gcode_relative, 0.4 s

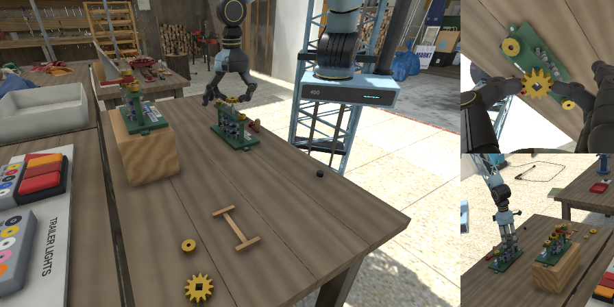R 403 -329 157, 0 0 -100, 8 -100 0, 42, tips 0 -35 158, 30 95 176, 0 31 160, -30 95 176. Base. Camera 1179 -36 436, -79 -31 -52, -36 93 -2

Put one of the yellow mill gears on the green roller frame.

G91 G1 X1.2 Y-0.2 Z-4.9 A0.0 B0.0 C0.0 S27.8
